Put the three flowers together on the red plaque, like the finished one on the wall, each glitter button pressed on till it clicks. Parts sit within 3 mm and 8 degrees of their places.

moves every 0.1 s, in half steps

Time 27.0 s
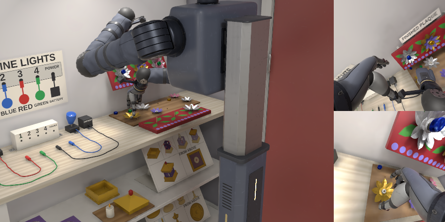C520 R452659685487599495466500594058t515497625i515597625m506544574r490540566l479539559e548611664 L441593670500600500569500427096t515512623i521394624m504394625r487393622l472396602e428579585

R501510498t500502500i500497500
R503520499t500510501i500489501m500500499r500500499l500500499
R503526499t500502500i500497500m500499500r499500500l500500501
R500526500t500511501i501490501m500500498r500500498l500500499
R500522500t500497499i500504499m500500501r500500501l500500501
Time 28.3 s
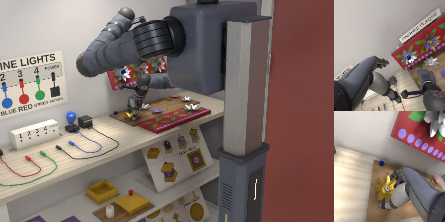C520 R452666685487599495466500594053t515500625i515593625m506544574r490540566l479539560e548613661 L441593670500600500569500427096t515512623i521394624m504394625r487393622l472396602e428579585

hold
Rt500504500i500495500
Rt500504500i500495500
Rt500504500i500495500
Rt500504500i500495500
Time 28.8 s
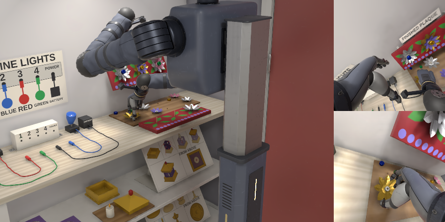C520 R452666685487599495466500594044t515506625i515586625m506544574r490540566l479539560e548613661 L441593670500600500569500427096t515512623i521394624m504394625r487393622l472396602e428579585

Rt500501500i500498500
Rt500503500i500497500m500500498r500501498l500500498
R500494500i500496500m500500497r500500497
R500484500t500504500m500500497r500500497l500500497
R500468500m500500497r500500497e503490514
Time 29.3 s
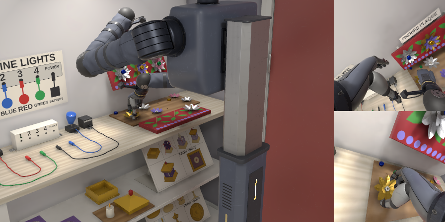C520 R452665685487599495466500594043t515506624i515584625m506544572r490540564l478540557e548613662 L441593670500600500569500427096t515512623i521394624m504394625r487393622l472396602e428579585

R500452500e503486518
R514444499e515488518
R540448496e537494520
R567464494e563498520
R589484493
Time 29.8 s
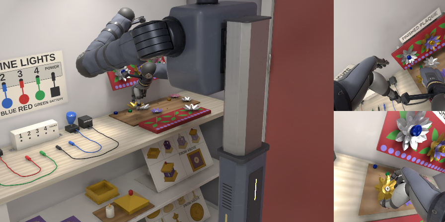C520 R460652684487599496466500594043t515506624i515584625m506544570r490540562l478540556e556610667 L441593670500600500569500427096t515512623i521394624m504394625r487393622l472396602e428579585

R600496493
R603500493
R601500491499500497500
R600500493e598476508
R596500493e594468508
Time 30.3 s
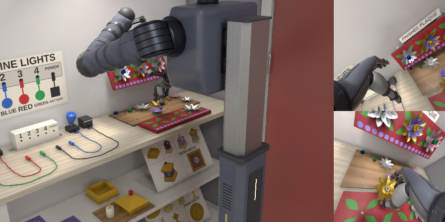C520 R488651682487599496466500594042t515507624i515584625m506544570r490540562l478540556e583608669 L441593670500600500569500427096t515512623i521394624m504394625r487393622l472396602e428579585

R586502494
R569504495
R549510497
R529516499
R513522498
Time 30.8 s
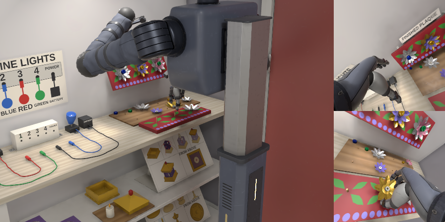C520 R504653681488599496466500594042t515507624i515584625m506544570r490540562l478540556e600601669 L441593670500600500569500427096t515512623i521394624m504394625r487393622l472396602e428579585

R503518499
R500508500
R500500500501498498500
hold
R500500500500500500500
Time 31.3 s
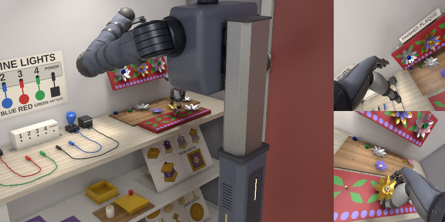C520 R505656681488599496465500594042t515507624i515584625m506544570r490540562l478540556e600602668 L441593670500600500569500427096t515512623i521394624m504394625r487393622l472396602e428579585

hold
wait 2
R498502499501500498500
R498504499
R498508499501500498500
R500508500
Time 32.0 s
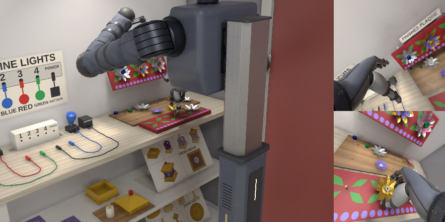C520 R505657681490599496465500594042t515507624i515584625m506544570r490540562l478540556e599603668 L441593670500600500569500427096t515512623i521394624m504394625r487393622l472396602e428579585

R501506498
hold
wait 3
R500502500
R500506500
R500512500
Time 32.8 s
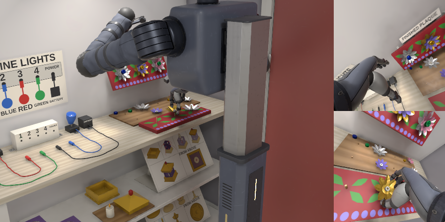C520 R505658681490599496465500594042t515507624i515584625m506544570r490540562l478540556e599603667 L441593670500600500569500427096t515512623i521394624m504394625r487393622l472396602e428579585

R500516500
R501518498
R501518498
R500514500
R500508500
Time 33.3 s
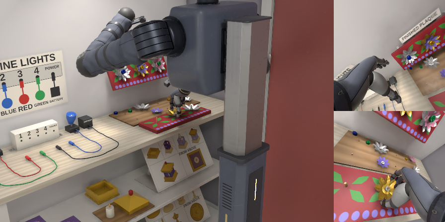C520 R505663681490599496465500594042t515507624i515584625m506544570r490540562l478540556e599605666 L441593670500600500569500427096t515512623i521394624m504394625r487393622l472396602e428579585

hold
hold
hold
R500500500498500499500t499502500i500498500
Rt500499500i500499500
Rt500498500i500502500
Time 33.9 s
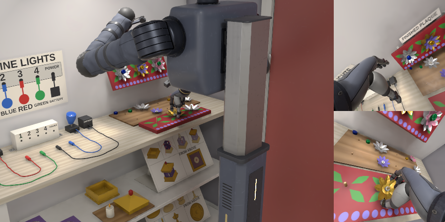C520 R505663681490599496465501594043t515506624i515585625m506544570r490540562l478540556e599605666 L441593670500600500569500427096t515512623i521394624m504394625r487393622l472396602e428579585

Rt500497500i500503500
Rt500496500i500504500
Rt500492500i500509500m500500501r500500501l500500501
Ri500509500m500500503r500500502l500500502
Rm500500504
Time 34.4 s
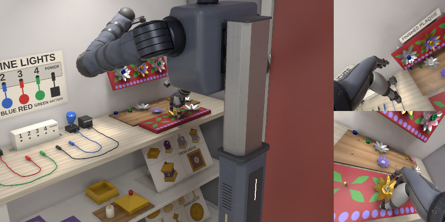C520 R505663681490599495465501594057t515497624i515595625m506544572r490540563l478539558e599605666 L441593670500600500569500427096t515512623i521394624m504394625r487393622l472396602e428579585

Rr500500502l500500502
Rr500500502
Rr500500502l501500501
R500498500
R500490500
R500480500
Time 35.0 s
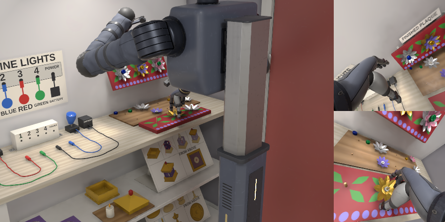C520 R505662681490599495466501594058t515497624i515596625m506544574r490540566l479539559e599604666 L441593670500600500569500427096t515512623i521394624m504394625r487393622l472396602e428579585

R498468499
R497456501m500500501e498484515
R489456510501500503500
R475470522498500508500
R458486535494500513500
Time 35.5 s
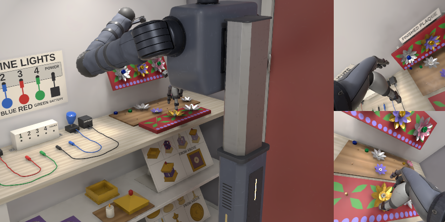C520 R501653684486599494466500594058t515497624i515596625m506544575r490540566l479539559e598602669 L441593670500600500569500427096t515512623i521394624m504394625r487393622l472396602e428579585

R442498549493500519500
R433504560494500522500
R429504562493500524500e462508509
R426504563493500524500e456506511
R428504561493500524500
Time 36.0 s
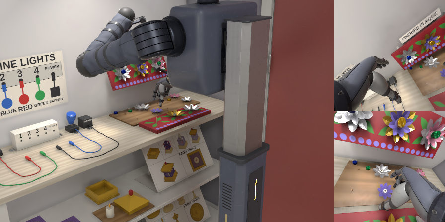C520 R481653700467593487465500594058t515497624i515596625m506544575r490540566l479539559e588604672 L441593670500600500569500428096t515512623i521394624m504394625r487393622l472396602e428579585

R436504555494500522500
R449508546496500518500
R458514538497500512500
R467522531499500506500
R475524525
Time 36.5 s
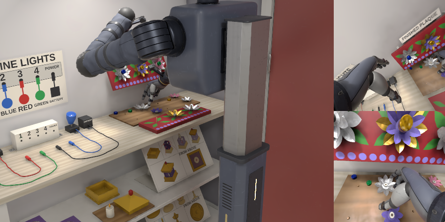C520 R468657711456588483465500594058t515497624i515596625m506544575r490540566l479539559e576606672 L441593670500600500569500427096t515512623i521394624m504394625r487393622l472396602e428579585

R483520516
R492512509
hold
hold
R500500500
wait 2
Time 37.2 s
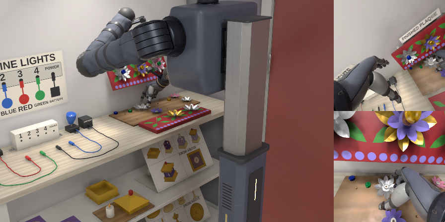C520 R467659713456588484465500594058t515497624i515596625m506544575r490540566l479539559e573607672 L441593670500600500569500427096t515512623i521394624m504394625r487393622l472396602e428579585

hold
R494510506t500502500i500498500
R490522513t501511501i501489501m500500498r500500499l500500499
R486526515t500503500i500497500m500500499r499500500l500499500
R483524516t500511501i500490501m500500498r500500499l500500499
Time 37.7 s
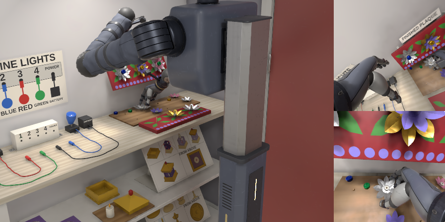C520 R464664715456588484465500594049t515503625i515590626m506544573r490540565l479539559e569607671 L441593670500600500569500427096t515512623i521394624m504394625r487393622l472396602e428579585

R488520512t500497499i500504499m500500501r500500501l500500501
R495514504
Ri500506499
R500502500
Rt499499500
hold
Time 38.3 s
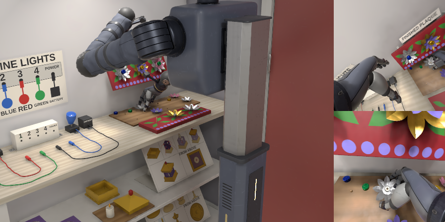C520 R463666717456588484465500594053t515500624i515593625m506544574r490540566l479539560e566608671 L441593670500600500569500427096t515512623i521394624m504394625r487393622l472396602e428579585

hold
Rt500506500i500494500
hold
Ri500494500
Rt499506500i500494500
Rt499501500i500494500
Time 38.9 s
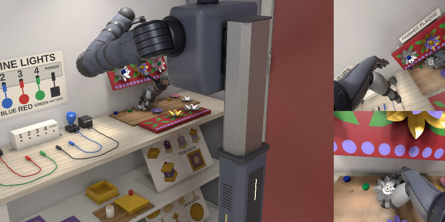C520 R463666716456588484465500594044t516505624i515586625m506544574r490540566l479539560e566608671 L441593670500600500569500427096t515512623i521394624m504394625r487393622l472396602e428579585

Rt499502500i500498500
Rt500504500i500497500m500500498r500500498l500500498
Rm500500497r500500497
R501496498t499505500i500496500m500500497l500500497
R501486498t499505500m500500497r500501498
R507476493
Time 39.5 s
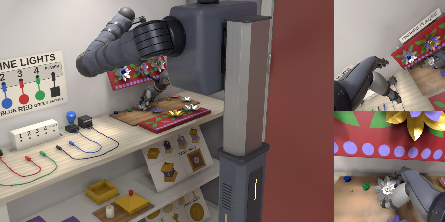C520 R463665716456588484465500594043t515506624i515585625m506544571r490540563l478539557e567608671 L441593670500600500569500427096t515512623i521394624m504394625r487393622l472396602e428579585

R518466483e533492508
R528460470e547490508
R535452458
R537454443
R534468425t501504500r500500499l501501499
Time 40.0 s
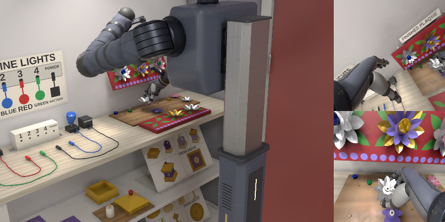C520 R471654707456588484465499594043t515506624i515585625m506544570r490541562l478539556e579606672 L441593670500600500569500427096t515512623i521394624m504394625r487393622l472396602e428579585

R529484410499500497500
R528494400500498496500
R529500396500498496500e532514475
R528500393e527516472
R525500398499500497500e521520469
